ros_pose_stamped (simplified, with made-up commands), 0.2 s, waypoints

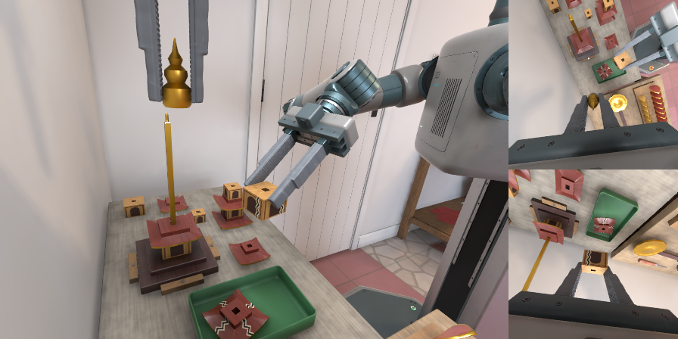R 471 356 221, 46 61 -64, -80 60 -1, 51. L 542 487 377, 0 1 -100, -88 -47 0, 26. Base. Camera 403 718 396, 22 -91 -35, -96 -26 6
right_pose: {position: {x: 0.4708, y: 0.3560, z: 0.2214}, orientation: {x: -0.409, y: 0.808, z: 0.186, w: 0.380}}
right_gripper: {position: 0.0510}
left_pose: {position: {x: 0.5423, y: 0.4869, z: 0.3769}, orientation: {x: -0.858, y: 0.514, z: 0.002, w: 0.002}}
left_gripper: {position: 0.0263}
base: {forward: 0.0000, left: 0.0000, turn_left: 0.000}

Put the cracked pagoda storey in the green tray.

right_pose: {position: {x: 0.4533, y: 0.3603, z: 0.1582}, orientation: {x: -0.425, y: 0.800, z: 0.198, w: 0.375}}
right_gripper: {position: 0.0410}
left_pose: {position: {x: 0.5421, y: 0.4868, z: 0.3772}, orientation: {x: -0.858, y: 0.514, z: 0.002, w: 0.002}}
left_gripper: {position: 0.0004}
base: {forward: 0.0000, left: -0.0001, turn_left: 0.000}
